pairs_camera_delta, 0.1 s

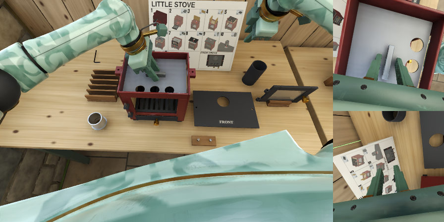R 279 -259 535, 4 3 100, -9 100 -3, 23. L -38 -130 545, 38 42 82, -4 90 -44, 31. Base. Head -14 64. Camera 655, 0 -44 -90

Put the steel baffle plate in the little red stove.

R: position x=+0 y=+0 z=+0 | L: position x=+0 y=-9 z=-16 | base forward=+0 left=+0 turn_left=+0.0
